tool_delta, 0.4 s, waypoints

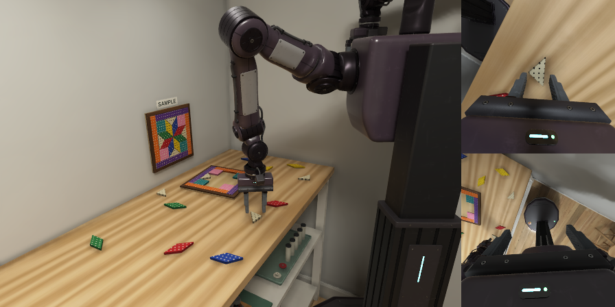R 480 57 1083, 0 100 0, 100 0 -7, 110. L 65 493 843, 0 100 0, -100 0 0, 44. Base. Camera 528, -1 33 94, 100 4 0

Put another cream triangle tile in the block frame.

R500500500 L506496501500500496500 B500500500
